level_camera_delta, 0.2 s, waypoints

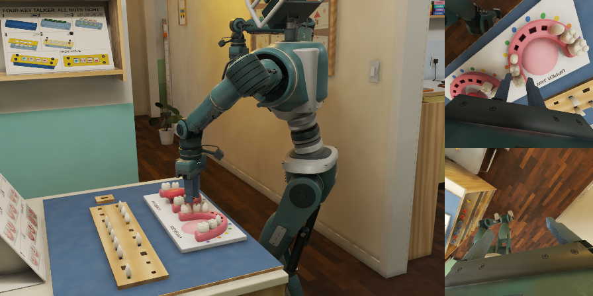R 66 206 2034, 0 100 0, 36 0 93, 110. L -99 490 1293, 0 100 1, -41 1 -91, 32. Base. Camera 1371, -1 26 97, 100 2 0

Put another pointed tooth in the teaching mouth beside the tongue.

R500500500 L443500497500525501500 B500500500
